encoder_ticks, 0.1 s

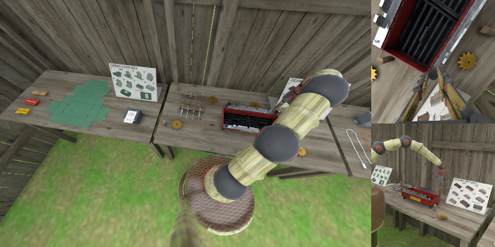R joints 57 40 23 62 0 55 19, 426 -612 133, 0 0 -100, 97 24 0, 25. Torso joints 269. Base. Camera 40 171 923, 46 -8 -88, -18 -98 0
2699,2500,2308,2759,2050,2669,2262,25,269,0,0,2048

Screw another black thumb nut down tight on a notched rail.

2698,2500,2308,2760,2050,2669,2377,0,269,0,0,2048
